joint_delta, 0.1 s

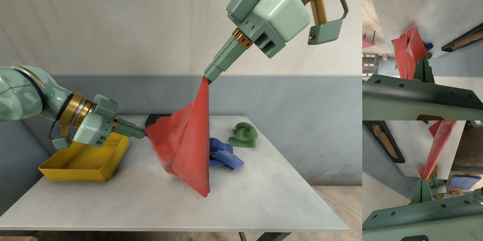R joints 140 37 -75 100 147 -97 9, 475 -60 1199, 29 53 -80, -94 0 -34, 2. L joints 112 61 -73 126 122 -66 5, 485 113 1044, 32 -70 -65, 95 24 21, 2. Torso joints 188. Base. Head 0 32. Camera 226 0 1242, 85 0 -52, 0 -100 0

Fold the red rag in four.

R498502499510492503501499 L553489503462587399490503 B500500500 E499500
